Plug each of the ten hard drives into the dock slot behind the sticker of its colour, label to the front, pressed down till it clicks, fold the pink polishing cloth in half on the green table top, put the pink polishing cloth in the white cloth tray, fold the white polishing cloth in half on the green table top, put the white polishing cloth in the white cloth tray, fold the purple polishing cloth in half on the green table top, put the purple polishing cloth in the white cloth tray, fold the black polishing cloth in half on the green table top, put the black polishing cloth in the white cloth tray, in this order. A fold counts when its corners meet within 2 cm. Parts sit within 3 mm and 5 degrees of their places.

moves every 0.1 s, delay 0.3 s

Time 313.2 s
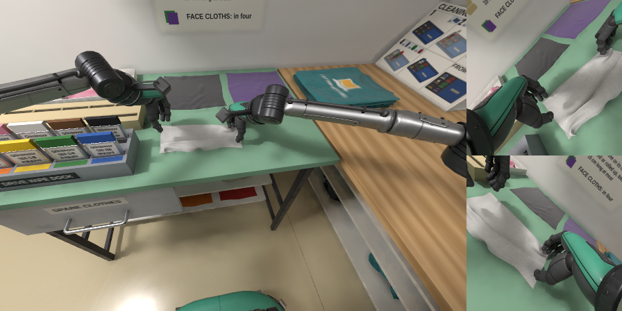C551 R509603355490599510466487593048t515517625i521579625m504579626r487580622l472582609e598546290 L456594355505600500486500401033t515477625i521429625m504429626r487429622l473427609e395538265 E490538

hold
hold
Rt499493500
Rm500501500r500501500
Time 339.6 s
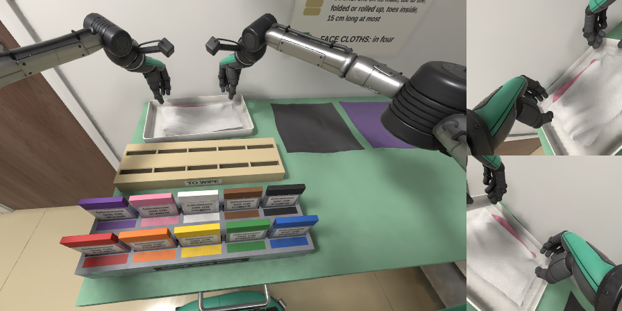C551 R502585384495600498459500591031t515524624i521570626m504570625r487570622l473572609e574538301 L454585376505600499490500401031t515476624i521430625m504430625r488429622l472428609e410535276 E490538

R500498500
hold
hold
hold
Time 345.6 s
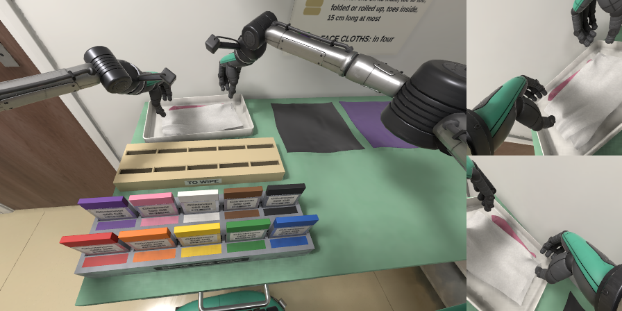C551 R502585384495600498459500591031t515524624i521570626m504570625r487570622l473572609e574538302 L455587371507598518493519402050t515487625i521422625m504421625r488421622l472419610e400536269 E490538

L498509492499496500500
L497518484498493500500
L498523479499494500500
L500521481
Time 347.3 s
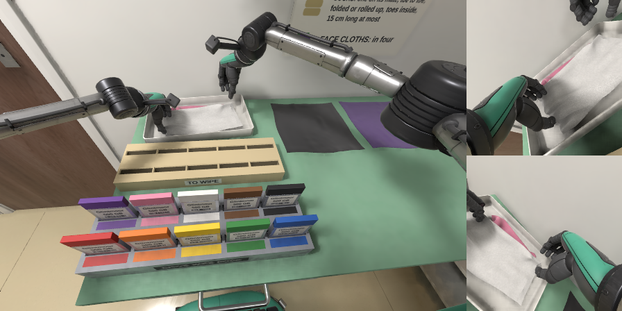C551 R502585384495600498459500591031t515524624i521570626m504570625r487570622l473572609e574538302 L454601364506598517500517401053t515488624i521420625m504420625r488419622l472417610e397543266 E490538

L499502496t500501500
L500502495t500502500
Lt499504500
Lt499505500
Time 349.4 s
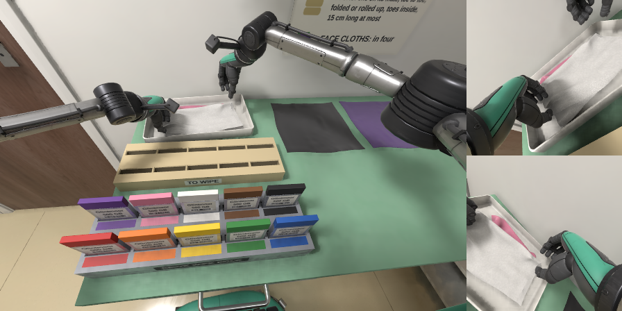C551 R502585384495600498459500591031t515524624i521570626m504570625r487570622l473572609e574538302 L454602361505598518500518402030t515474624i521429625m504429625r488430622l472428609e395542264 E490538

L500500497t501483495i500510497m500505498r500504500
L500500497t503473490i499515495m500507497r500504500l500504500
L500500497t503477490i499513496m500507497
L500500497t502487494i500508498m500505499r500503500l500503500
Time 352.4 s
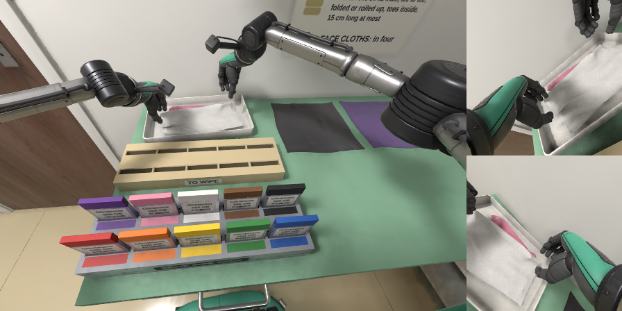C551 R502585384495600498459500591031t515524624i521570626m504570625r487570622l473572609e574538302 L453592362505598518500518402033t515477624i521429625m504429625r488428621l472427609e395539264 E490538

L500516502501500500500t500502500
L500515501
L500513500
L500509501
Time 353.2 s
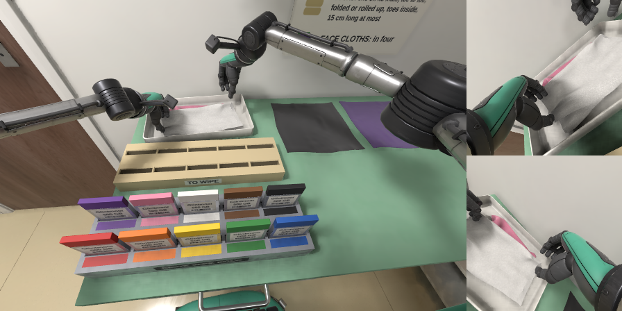C551 R502585384495600498459500591031t515524624i521570626m504570625r487570622l473572609e574538302 L453601364505598519500519402043t515483624i521424625m504424625r488423621l472422609e397543265 E490538

L500502496
L501502495t501503501
L501502495t501505501
L501502494t501507501
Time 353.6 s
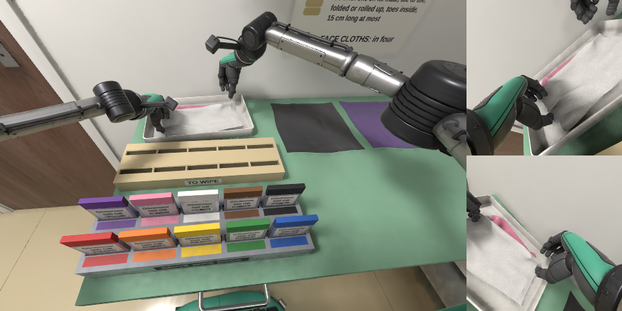C551 R502585384495600498459500591031t515524624i521570626m504570625r487570622l473572609e574538302 L453602363505598519500519402039t515479624i521424625m504424625r488423621l472422609e396543265 E490538

L501502494t501508501
L501502495t501509501
Lt501510501
Lt500511501
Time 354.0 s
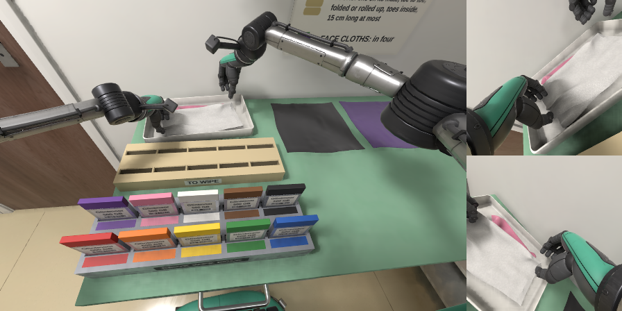C551 R502585384495600498459500591031t515524624i521570626m504570625r487570622l473572609e574538302 L453602361505598519500519402039t515478624i521424625m504424625r488423621l472422609e395543264 E490538

hold
Lt500511501
Lt500513501i500498500m500498500r500499500l500498500
L500502497499500500500t500514500
L501503497498500500500t500515500i500497500m500497500r500497500l500497500
L501503497498500500500t500514500
L501503497498500500500t500514500i500497500m500497500r500497500l500497500
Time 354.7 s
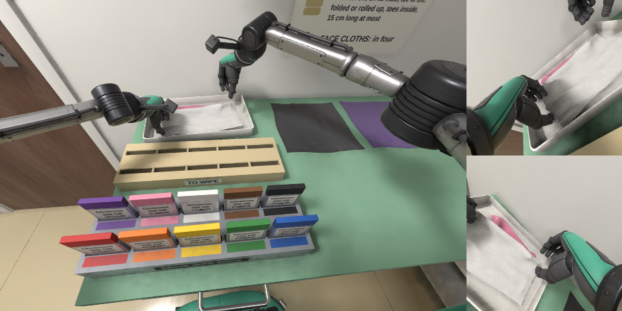C551 R502585384495600498459500591031t515524624i521570626m504570625r487570622l473572609e574538302 L453601361505598519501519402043t515481625i521423625m504423625r488423621l472421610e395543264 E490538

L501503496i500498500
L501503496498500500500t501514499i500498500m500498500r500497500l500498500
L500503496t501513499r500498500
L500503497498500500500t501514499i500497500m500497500r500497500l500498500
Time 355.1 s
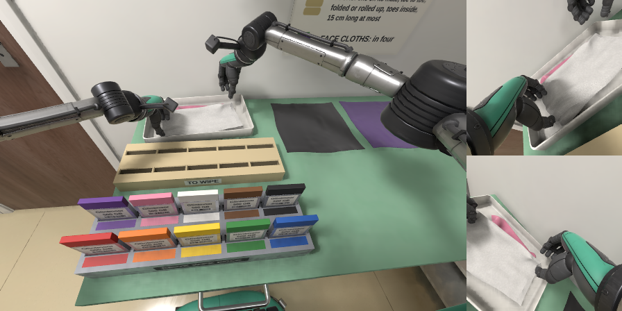C551 R502585384495600498459500591031t515524624i521570626m504570625r487570622l473572609e574538302 L454601360506598517500517401053t515488625i521420625m504419625r488419621l472417610e395542264 E490538

L500503497m500498500
L501503497t500509499r500499500
L501503497499500501500t500507499
Lt500505499
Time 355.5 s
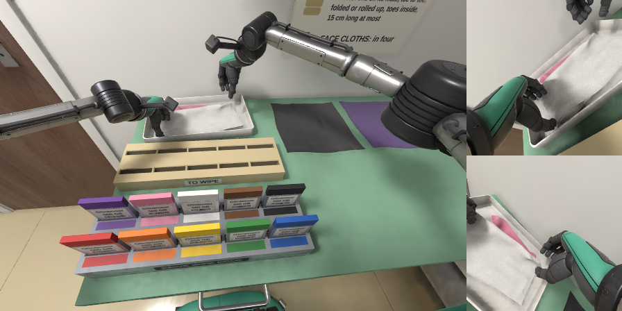C551 R502585384495600498459500591031t515524624i521570626m504570625r487570622l473572609e574538302 L454601359506599515500515401063t515494624i521417625m504417625r487416621l472415610e395542264 E490538

L500503498t500504500
Lt500499501i500503500m500501500r500504500l500503500
L500502498t500489501i500507500m500504500r500507500l500506500
L499500499t501482499i500511499m500506499l500506500
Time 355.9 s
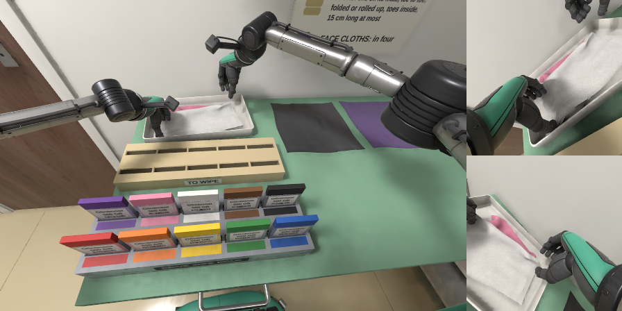C551 R502585384495600498459500591031t515524624i521570626m504570625r487570622l473572609e574538302 L454602359505599514500514401063t515495624i521417625m504417625r487416621l472414610e395542264 E490538

R500500500 L499496501t501485499i500508499r500505500l500505500
L499491502i500506500m500506500r500506500l500506500
L500484503t499506500i500494501m500499501r500498500l500497500e500490501
L499478507t499512501i500489501m500493501r500491500l501493500
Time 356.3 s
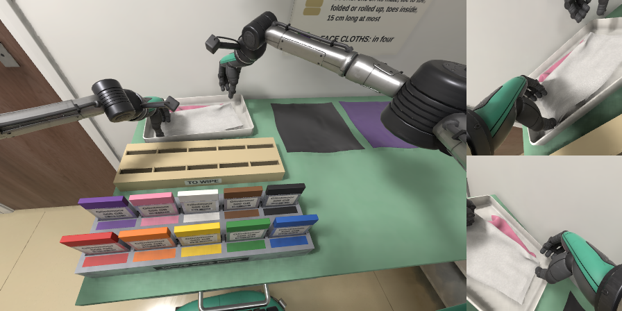C551 R502585384495600498459500591031t515524624i521570626m504570625r487570622l473572609e574538302 L454601359505599513500513401040t516480624i521427624m504422624r487423621l472421610e395542264 E490538

L499477510
L499487507l500495499
hold
L500500500
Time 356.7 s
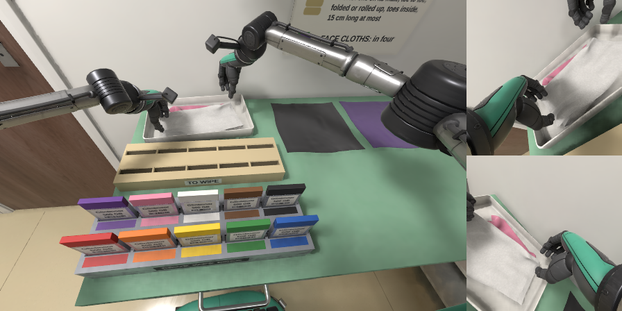C551 R502584384495600498459500591031t515524624i521570626m504570625r487570622l473572609e574538302 L454595361505599514500514401052t515487624i521420626m504419625r487419622l473418610e396538265 E490538

Rt500501500i500499500m500499500r500499500l500499500 Lt500498500m500501500r500501500l500501500
R502498500500499500500 L502497501498499500500t500492500i500506500m500506500r500506500l500507500
R505497501499497499500 L505494503496497500500t500488500i500511500m500512500r500512500l500513500
R512494502498496499500 L512488507494496499500t500489500i500512500m500512500r500512500l500512500
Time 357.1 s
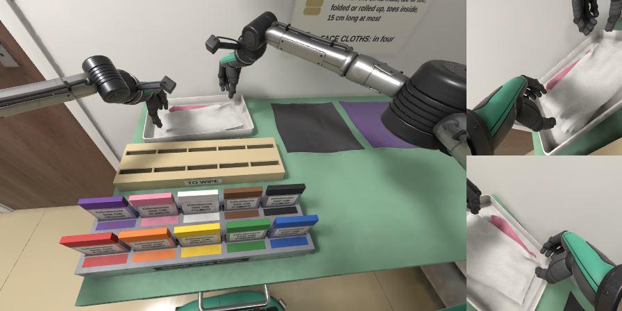C551 R502585384495600498459500591031t515524624i521570626m504570625r487570622l473572609e574538301 L454593362505599514500514401058t515490625i521417626m504417625r487416621l473414609e396538265 E490538

R519492503498496499500 L520481511493496499500t500496499i500502499m500501499r500506500l500505500
R525492504498496499500 L526477513493496499500t501486497i500507499m500503499r500503500l500502500
R526494504498496499500 L529479514493495499500t500500499i500501500m500501500
R522496504498496499500 L524484513493495500500t501493499i500506500m500504500
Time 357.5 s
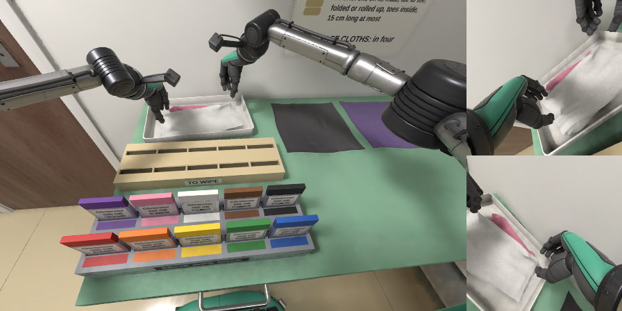C551 R506583384496600496455502589030t515525624i521569626m504569625r487569622l473571609e576538301 L457590364505600507504507400034t515478625i521428626m504429625r487428622l473427609e402536271 E490538

R515498503498496499500 L517490510493496500500t499504501i500500501m500501500r500501500
R508499501498497499500 L509494505495497500500t500498500i500502500
Lt499504501i500499500m500501500
hold
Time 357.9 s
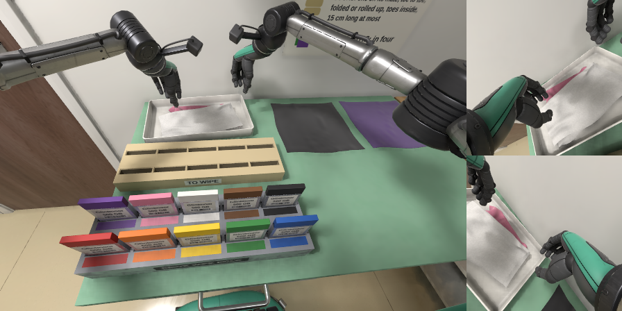C551 R515581386498600492449506586030t515525624i521569626m504569625r487569622l473571609e578537300 L468582369506600496511495401025t516472623i521432625m504430625r487430622l473428609e414532279 E490538

hold
R500500500 L500500500t500501500
hold
hold
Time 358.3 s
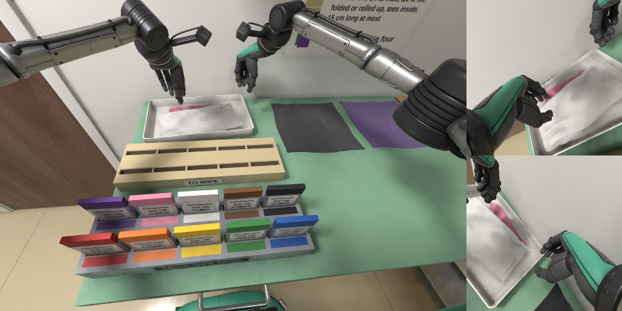C551 R516581386499600491449507585030t515525624i521569626m504569625r487569622l473571609e578537301 L469581369506600494513493401029t515475624i521432625m504431625r487431622l473428609e417532280 E490538

R500501500
hold
R501501500
hold
R500500500
hold
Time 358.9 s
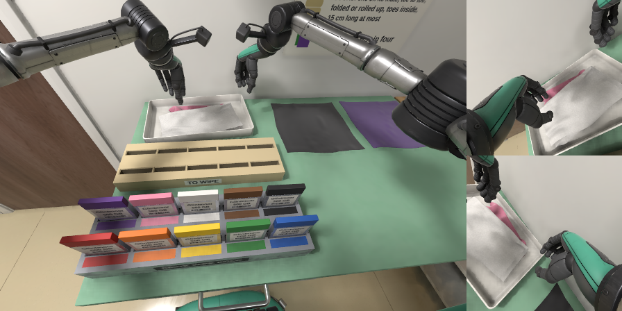C551 R516581386499600491449507586030t515525624i521569626m504569625r487569622l473571609e578538301 L469581369506600494512493401029t515475624i521431625m504431625r487431622l473428609e417532280 E490538

B500495498
B500487495
B500477492
L505499500500500500500 B500469489
B500460485
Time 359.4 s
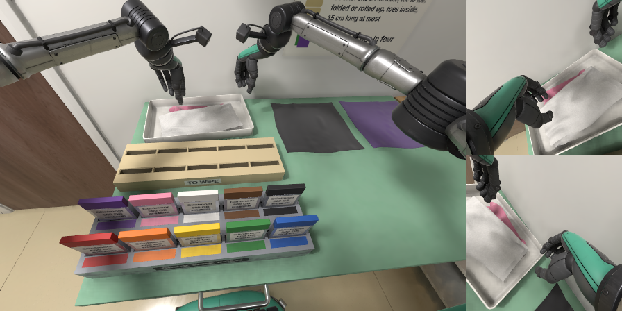C551 R517581386499600491449507586030t515525624i521569626m504569625r487569622l473571609e580538301 L469581369506600494513493401029t515475624i521431625m504431625r487431622l473428609e419532280 E490538

B500453482
B500447480
B500441479
B499436477
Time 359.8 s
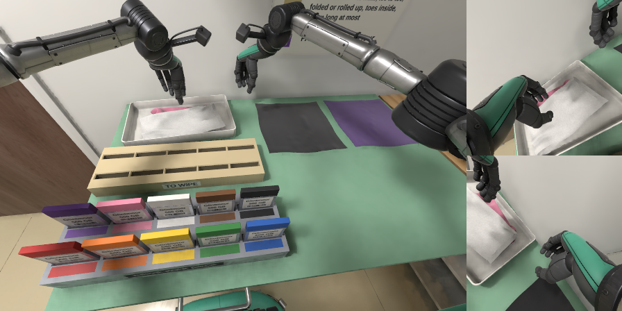C551 R516581386499600491449507586030t515525624i521569626m504569625r487569622l473571609e581538301 L469581369507600494512493401029t515475624i521431625m504431625r487431622l473428609e420532281 E490538

B499433475
B499431474
B500430474
B499431475
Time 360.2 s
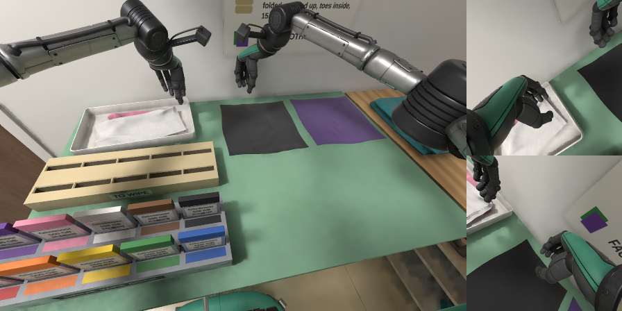C551 R516582386499600491449507586030t515525624i521569626m504569625r487569622l473571609e582538300 L469581369506600494513493401029t515475624i521431625m504431625r487431622l473428609e421532281 E490538

B499433475
B499436476
L499499499 B500440477
B500445480
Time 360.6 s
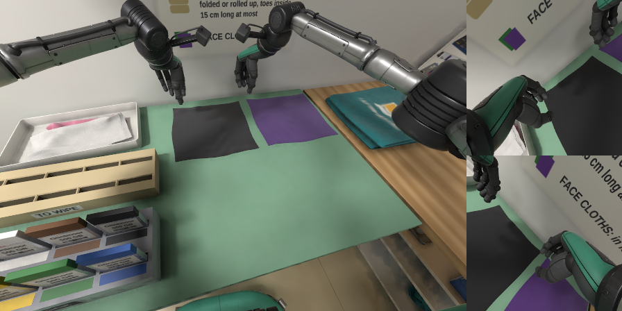C551 R516582386499600491449507586030t515525624i521569626m504569625r487569622l473571609e577538300 L469581369506600494513493401029t515475624i521431625m504431625r487431622l473428609e416532279 E490538

B500451482
B500459485
B500467488
B500476491
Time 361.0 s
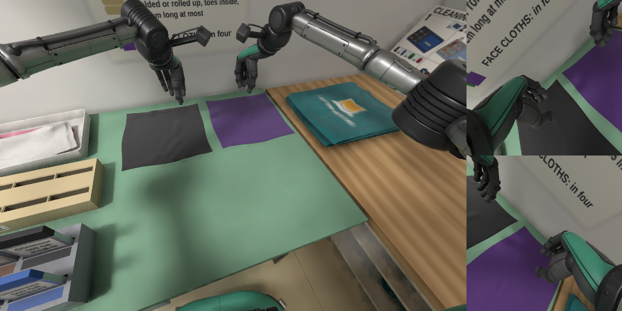C551 R516582386498600491449507586030t515525624i521569626m504569625r487569622l473571609e577538300 L469581369506600494513493401029t515475624i521431625m504431625r487431622l473428609e416532279 E490538

B500485494
hold
hold
hold
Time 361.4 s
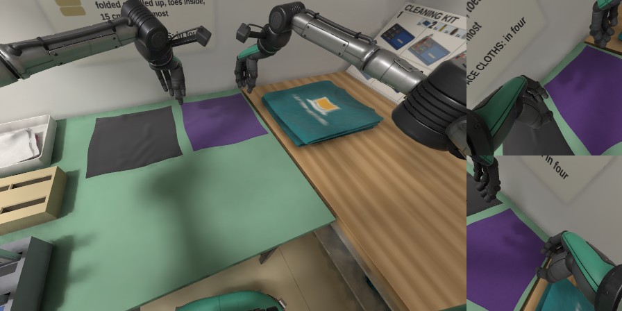C551 R516582386498600491449507586030t515525624i521569626m504569625r487569622l473571609e577538300 L469581369506600494513493401029t515475624i521431625m504431625r487431622l473428609e416532279 E490538

hold
hold
hold
hold
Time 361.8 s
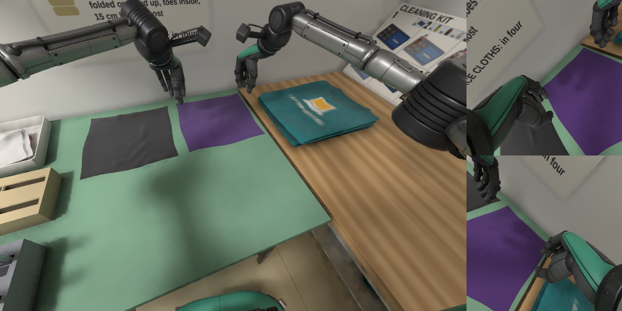C551 R516581386499600491449507586030t515525624i521569626m504569625r487569622l473571609e578538301 L469581369506600494513493401029t515475624i521431625m504431625r487431622l473428609e417532279 E490538

hold
R500504501 L500504501
R500510502501500500500 L500510502501500500500
R501521505 L500521505
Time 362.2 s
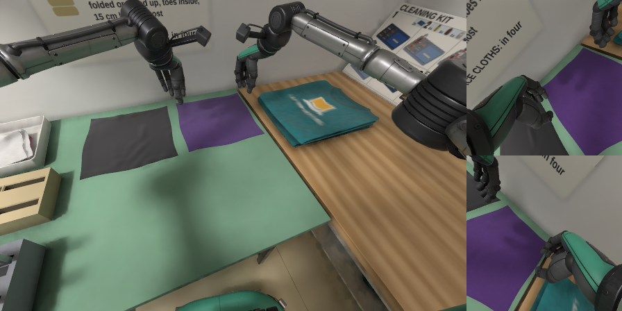C551 R516582386499600491449507586030t515525624i521569626m504569625r487569622l473571609e578538301 L469581369506600494513493401029t515475624i521431625m504431625r487431622l473428609e416532279 E490538

R500529507 L499529507502500500500
R500534507501499501500 L500534507
R500532506 L499533505
R501524503 L500525503502500501500
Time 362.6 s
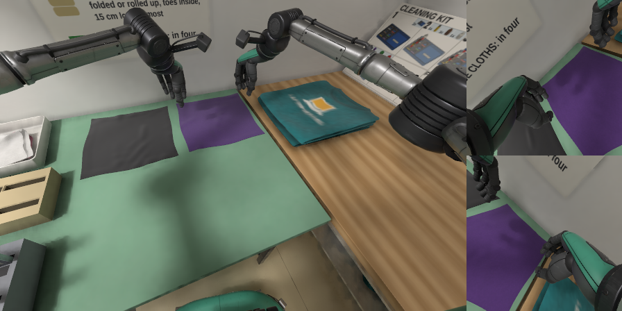C551 R517587388499600492449506586030t515525624i521569626m504569625r487569622l473571609e576541301 L469587371506600495513494401029t515475624i521431625m504431625r487431622l473428609e417536280 E490538

R500516501501500500500 L500516501
R500511500 L500511500e501502500
R500510500 L500510499
R500508500 L500507500
